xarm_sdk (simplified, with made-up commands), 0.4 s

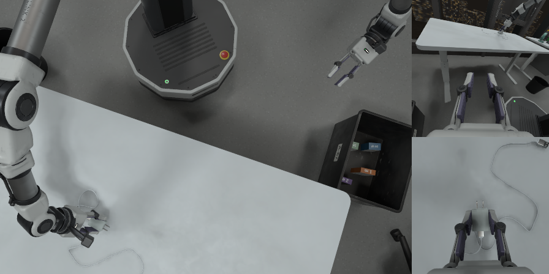R 645 -542 57, 33 29 -90, 57 -82 -5, 33. L 562 301 85, 32 -91 -24, -91 -37 20, 28. Camera 663 -208 1108, -11 7 -99, 44 90 1
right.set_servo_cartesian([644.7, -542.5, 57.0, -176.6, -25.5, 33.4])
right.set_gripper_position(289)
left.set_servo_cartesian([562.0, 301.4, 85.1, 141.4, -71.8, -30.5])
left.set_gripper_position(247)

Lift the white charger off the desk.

right.set_servo_cartesian([678.7, -454.2, 68.5, -164.9, -26.3, 14.6])
right.set_gripper_position(0)
left.set_servo_cartesian([608.8, 224.2, 96.8, 129.5, -59.3, -16.6])
